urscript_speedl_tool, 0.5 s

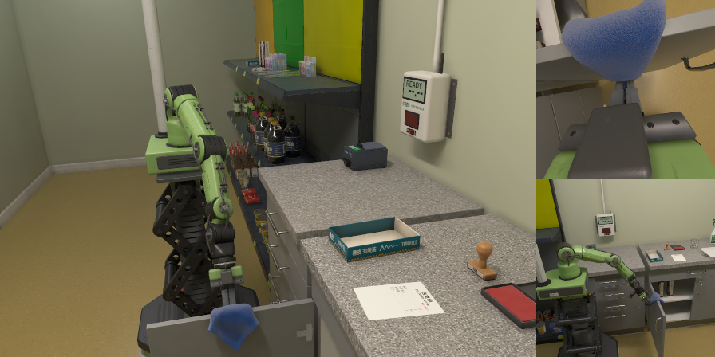R -140 742 978, 10 87 -49, -98 0 -19, 7. Camera 1383, -1 33 94, 100 4 0

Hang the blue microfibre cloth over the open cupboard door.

speedl(in_tool([-0.001, 0.000, 0.000, 0.00, 0.00, 0.00]), a=5)
rq_move(181)
